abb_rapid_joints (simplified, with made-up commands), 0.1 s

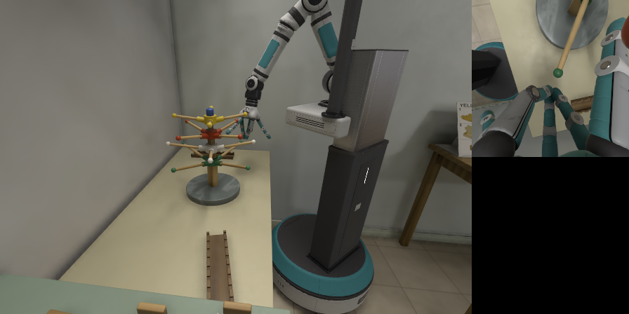R joints -48 19 132 30 24 37, 299 342 206, -6 23 -97, 96 -26 -12, 0, tips 0 -7 147, 111 -36 131, 6 5 151, -6 5 151, -111 -36 131. Torso joints 700. Base. Camera -560 1008 576, 75 -52 -41, -57 -82 0
MoveAbsJ [-47.9,19.1,132.4,30.3,23.6,36.7], v10, fine, tool0;
g_MoveTo 0.0;
Set_thumb [0.0,-6.6,147.2];
Set_index [111.0,-36.0,130.9];
Set_middle [6.2,5.1,150.5];
Set_ring [-6.2,5.3,150.8];
Set_little [-110.9,-36.1,131.0];
Set_torso [700.1];
Set_base [0.0,0.0,0.0];

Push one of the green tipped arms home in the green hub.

MoveAbsJ [-48.0,20.2,132.1,31.6,22.9,35.6], v60, fine, tool0;
g_MoveTo 9.9;
Set_thumb [0.0,12.4,133.2];
Set_index [106.0,-34.0,135.9];
Set_middle [-9.8,-13.9,136.5];
Set_ring [9.8,-13.7,136.8];
Set_little [-105.9,-34.1,135.0];
Set_base [0.0,0.1,0.0];
